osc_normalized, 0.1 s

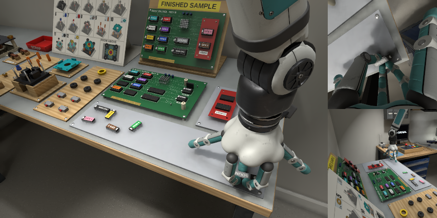R 533 -160 16, 0 0 -100, -88 -47 0, 16, tips 0 -16 147, 112 -36 130, 9 13 147, -9 12 147, -113 -37 129. Camera 269 -257 406, 48 60 -64, 74 -67 -7

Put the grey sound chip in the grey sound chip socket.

[0.000, 0.000, 0.000, 0.000, 0.000, 0.000, 0.99, 0.000, 0.023, -0.015, -0.018, 0.005, 0.016, -0.011, -0.013, -0.011, 0.011, -0.013, -0.011, 0.020, 0.006, 0.016]
